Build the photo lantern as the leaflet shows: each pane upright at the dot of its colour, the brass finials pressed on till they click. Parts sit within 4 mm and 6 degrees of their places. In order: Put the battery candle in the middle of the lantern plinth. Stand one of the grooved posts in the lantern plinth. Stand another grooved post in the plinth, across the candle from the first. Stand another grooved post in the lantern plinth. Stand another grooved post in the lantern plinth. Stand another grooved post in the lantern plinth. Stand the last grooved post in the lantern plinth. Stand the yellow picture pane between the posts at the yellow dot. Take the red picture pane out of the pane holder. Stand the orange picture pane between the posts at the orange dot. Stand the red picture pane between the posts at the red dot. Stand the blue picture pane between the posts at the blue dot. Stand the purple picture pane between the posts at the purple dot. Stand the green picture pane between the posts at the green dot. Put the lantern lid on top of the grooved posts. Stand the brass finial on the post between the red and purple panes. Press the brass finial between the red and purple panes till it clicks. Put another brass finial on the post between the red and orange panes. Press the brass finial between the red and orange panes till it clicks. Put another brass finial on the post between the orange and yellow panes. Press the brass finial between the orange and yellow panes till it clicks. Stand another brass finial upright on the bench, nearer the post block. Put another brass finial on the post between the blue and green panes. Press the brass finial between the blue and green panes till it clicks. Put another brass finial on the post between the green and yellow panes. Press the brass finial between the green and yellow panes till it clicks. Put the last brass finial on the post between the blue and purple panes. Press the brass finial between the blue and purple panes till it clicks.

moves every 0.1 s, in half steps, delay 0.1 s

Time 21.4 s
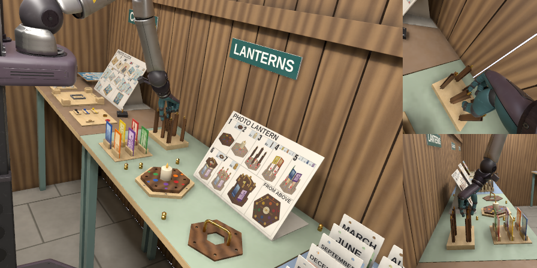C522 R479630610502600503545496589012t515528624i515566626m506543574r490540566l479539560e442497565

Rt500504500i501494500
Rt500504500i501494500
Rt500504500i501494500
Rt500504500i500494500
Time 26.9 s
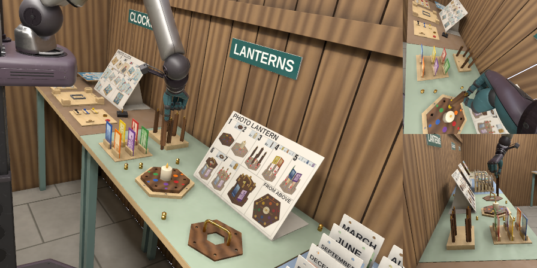C522 R486600520492600505511496599000t515535624i516554626m506543568r490540561l480537557e453471501

R506568393500486504500
R505592421498486504500
R502604452498486504500
R500596476498490502500e544584476
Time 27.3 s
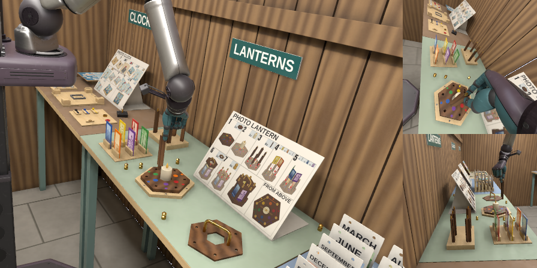C522 R488616504489599504502497600000t515535624i516554626m506543568r490540561l480537557e462485494

R497574492500494500500
R498542498
hold
R498504500
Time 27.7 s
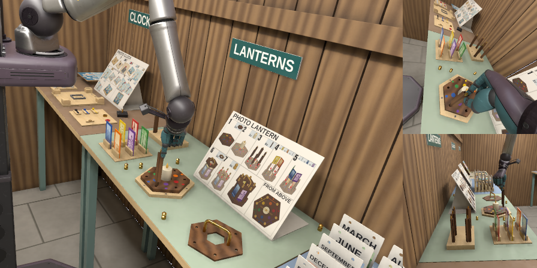C522 R488624503489599504500496600000t515535624i516554626m506543568r490540561l480537557e466494491

hold
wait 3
R494502503
R494504505
R494504505
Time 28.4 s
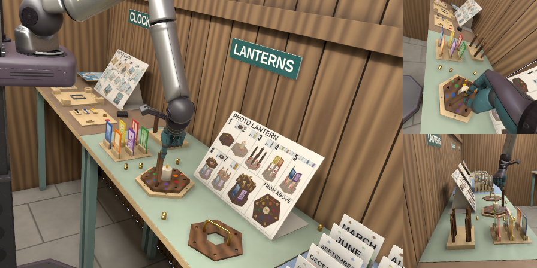C522 R488624504489599504500496600000t514535624i516554626m506543568r490540561l480537557e466494491

hold
hold
hold
hold
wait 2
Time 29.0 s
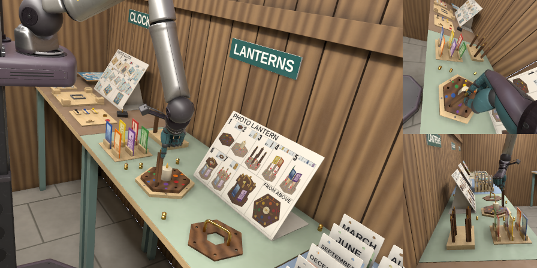C522 R488624504489599504500496600000t514536624i516554626m506543568r490540561l480537557e466494492

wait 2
R494504503
R492506505
hold
R494508501
R496510498
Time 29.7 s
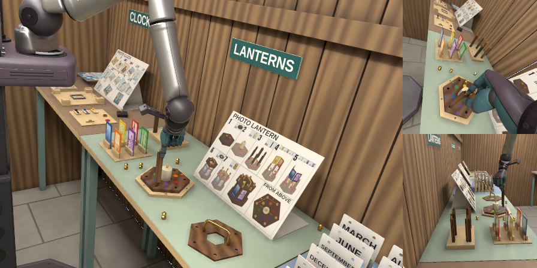C522 R487624505489599504500496600000t514536624i516554626m506543568r490540561l480537557e466494492

R496512498
R498510500
R498510500
R496512498
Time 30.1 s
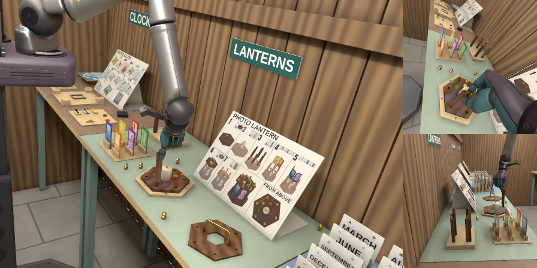C522 R487625505489599504500496600000t514536624i516554626m506543568r490540561l480537557e466495492

R496516498
hold
hold
hold
